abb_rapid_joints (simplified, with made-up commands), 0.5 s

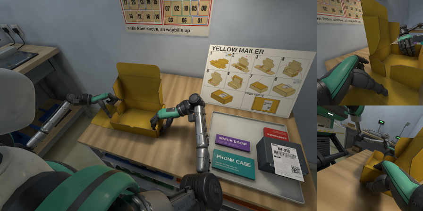R joints 45 32 -27 79 102 -103 -64, 441 -146 805, -39 27 -88, -12 93 34, 14, tips 15 38 124, 20 65 125, 4 68 124, -13 64 121, -27 80 108. L joints 16 30 -5 102 86 -58 -24, 509 135 806, 0 -67 -75, -80 44 -40, 69, tips 36 9 123, 15 -106 124, 6 -44 74, -10 -40 66, -21 -39 59. Torso joints 189. Base. Camera 102 -327 1392, 61 30 -73, 35 -93 -9
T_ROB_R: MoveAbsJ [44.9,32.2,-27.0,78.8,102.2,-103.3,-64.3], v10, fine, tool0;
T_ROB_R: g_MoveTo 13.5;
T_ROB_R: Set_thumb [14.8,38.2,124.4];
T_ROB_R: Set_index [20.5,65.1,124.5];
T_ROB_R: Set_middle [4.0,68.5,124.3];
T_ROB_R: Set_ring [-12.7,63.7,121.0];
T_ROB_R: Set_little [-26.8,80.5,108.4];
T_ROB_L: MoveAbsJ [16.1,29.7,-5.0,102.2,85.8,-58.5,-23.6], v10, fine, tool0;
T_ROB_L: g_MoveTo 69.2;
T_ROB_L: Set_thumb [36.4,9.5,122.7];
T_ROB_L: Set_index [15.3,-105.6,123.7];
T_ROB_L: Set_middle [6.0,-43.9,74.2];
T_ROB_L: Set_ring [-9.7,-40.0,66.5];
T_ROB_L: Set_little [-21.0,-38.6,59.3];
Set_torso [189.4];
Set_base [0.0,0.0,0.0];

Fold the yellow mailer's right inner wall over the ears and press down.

T_ROB_R: MoveAbsJ [46.9,33.2,-29.5,78.0,104.3,-102.7,-59.5], v20, fine, tool0;
T_ROB_R: g_MoveTo 27.9;
T_ROB_R: Set_thumb [15.3,24.7,124.2];
T_ROB_R: Set_index [20.5,68.1,125.5];
T_ROB_R: Set_middle [4.0,68.5,125.3];
T_ROB_R: Set_ring [-12.7,68.5,121.5];
T_ROB_R: Set_little [-27.3,70.1,109.3];
T_ROB_L: MoveAbsJ [14.6,28.3,-4.8,101.1,86.5,-57.1,-28.7], v30, fine, tool0;
T_ROB_L: g_MoveTo 78.2;
T_ROB_L: Set_thumb [13.1,18.4,119.4];
T_ROB_L: Set_index [15.2,-104.9,124.0];
T_ROB_L: Set_middle [6.2,-43.1,74.0];
T_ROB_L: Set_ring [-9.7,-40.1,66.8];
T_ROB_L: Set_little [-21.2,-38.6,58.6];
Set_torso [188.4];
Set_base [0.0,-0.1,0.0];
